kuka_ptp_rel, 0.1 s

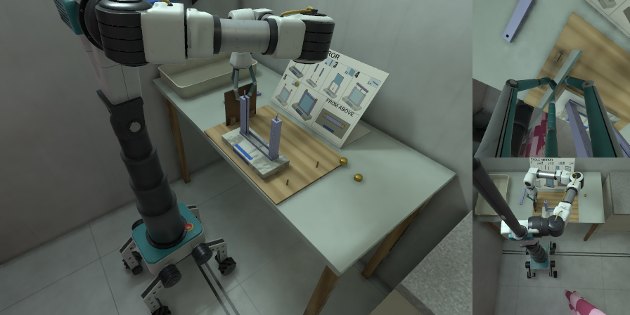R joints 83 29 -97 100 -99 81 -14, 448 -18 952, 0 1 -100, -6 -100 -1, 1, tips 0 -8 199, 6 4 198, -3 4 199. Torso joints 465. Base. Camera -144 -768 1530, 43 58 -69, 79 -61 -2

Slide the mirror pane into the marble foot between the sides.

PTP_REL {A1 0.72, A2 0.14, A3 0.46, A4 0.43, A5 0.72, A6 0.71, A7 0.12}
GRIP(4.6)
